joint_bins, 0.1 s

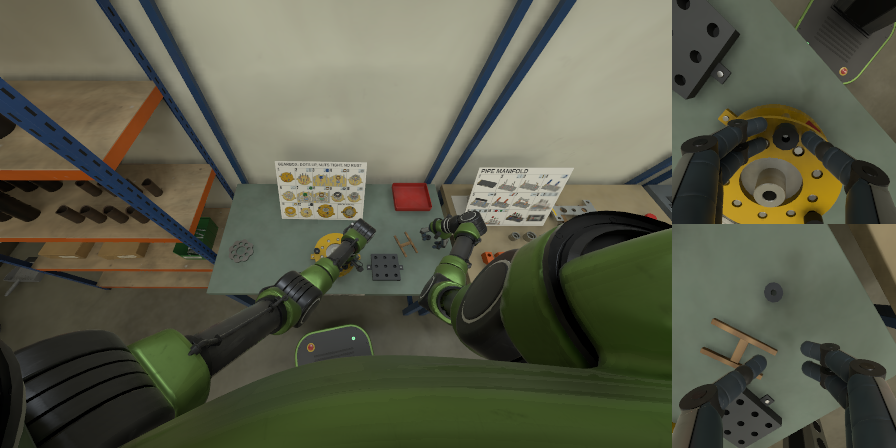R joints 47 13 69 40 -85 84, 444 -509 918, 0 0 -100, -71 -70 0, 35, tips 0 -27 146, 12 25 147, -12 26 147. L joints -48 29 44 -9 -111 -15, 407 -114 908, -1 -2 -100, -46 89 -1, 35, tips 0 27 145, 12 -26 146, -12 -25 147. Torso joints 839. Base. Head -11 60. Camera 100 -16 1827, 49 -9 -87, -19 -98 0

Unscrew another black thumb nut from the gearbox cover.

128 128 128 128 128 128 70 128 128 128 128 128 128 128 128 128 124 120 141 108 142 89 72 128 128 128 128 128 128 128 128 128 128 128 128 128 128 128
